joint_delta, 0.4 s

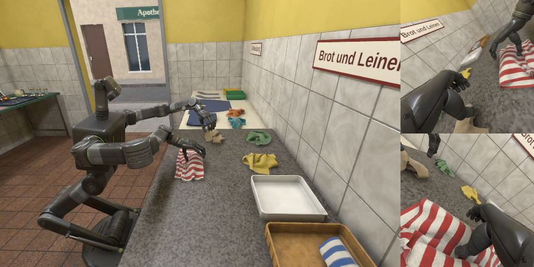R joints 116 31 -104 119 -137 80 -83, 547 -64 45, 31 0 -95, 95 0 31, 80, tips 15 -1 124, 21 94 125, 4 94 125, -13 95 122, -28 96 107. L joints 92 48 -64 81 113 -55 -36, 628 168 104, 20 -36 -91, -45 79 -41, 50, tips 15 -14 125, 21 -79 125, 4 -79 125, -13 -80 122, -28 -81 109. Torso joints 170. Base. Camera 564 -1005 604, 1 91 -41, 100 -3 -3

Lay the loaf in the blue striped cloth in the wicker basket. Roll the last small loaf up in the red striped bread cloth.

R488498492495483494505500t500500500i500500500m500500500r500500500l500501500 L500500500500500500500501t500500500i500500500m500500500r500500500l500500500 B500500500
